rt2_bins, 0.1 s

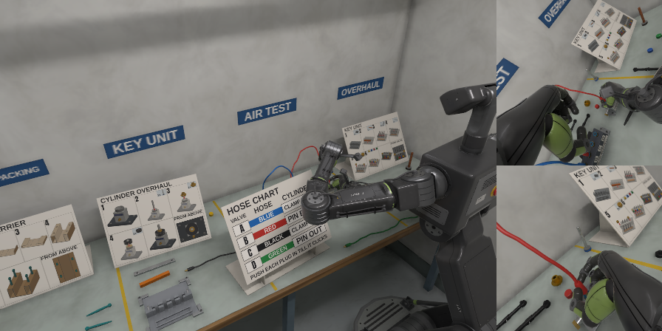R 586 57 77, 80 34 -49, 41 -91 3, 1, tips 18 35 106, 20 57 107, 6 45 62, -10 43 55, -22 42 51. L 466 177 261, 19 -5 -98, -69 70 -17, 12, tips 17 -28 106, 17 -67 108, 6 -43 74, -10 -40 66, -21 -39 60. Base. Camera -414 1080 1055, 74 -42 -52, -51 -86 -5

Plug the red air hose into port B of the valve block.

0 128 128 127 128 128 128 255 128 128 128 128 128 128 128 128 128 128 128 128 128 128 128 128 128 128 128 128 128 223 128 128 128 128 128 128 128 128 128 128 128 128 128 128 128 128 128 128
